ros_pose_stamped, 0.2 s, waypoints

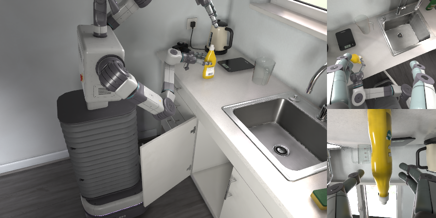R 691 48 1038, 97 -10 -21, 10 100 0, 78, tips 0 -48 145, 12 47 146, -12 47 146. L 596 -132 1352, 47 -20 -86, -42 -91 -2, 126, tips 0 75 145, 12 -74 147, -12 -74 147. Camera -73 -1208 1736, 28 75 -60, 94 -35 1
right_pose: {position: {x: 0.6907, y: 0.0476, z: 1.0383}, orientation: {x: 0.037, y: 0.777, z: -0.033, w: 0.627}}
right_gripper: {position: 0.0784}
right_thumb: {thumb_x: 0.0000, thumb_y: -0.0482, thumb_z: 0.1451}
right_index: {index_x: 0.0115, index_y: 0.0474, index_z: 0.1465}
right_middle: {middle_x: -0.0115, middle_y: 0.0471, middle_z: 0.1463}
left_pose: {position: {x: 0.5963, y: -0.1319, z: 1.3516}, orientation: {x: 0.942, y: -0.209, z: 0.258, w: 0.048}}
left_gripper: {position: 0.1261}
left_thumb: {thumb_x: 0.0000, thumb_y: 0.0751, thumb_z: 0.1454}
left_index: {index_x: 0.0115, index_y: -0.0740, index_z: 0.1466}
left_middle: {middle_x: -0.0115, middle_y: -0.0740, middle_z: 0.1465}

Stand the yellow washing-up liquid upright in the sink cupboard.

right_pose: {position: {x: 0.7150, y: 0.0459, z: 1.0326}, orientation: {x: 0.039, y: 0.777, z: -0.033, w: 0.628}}
right_gripper: {position: 0.0689}
right_thumb: {thumb_x: 0.0000, thumb_y: -0.0442, thumb_z: 0.1451}
right_index: {index_x: 0.0115, index_y: 0.0423, index_z: 0.1465}
right_middle: {middle_x: -0.0115, middle_y: 0.0420, middle_z: 0.1463}
left_pose: {position: {x: 0.5964, y: -0.1312, z: 1.3514}, orientation: {x: 0.944, y: -0.207, z: 0.253, w: 0.047}}
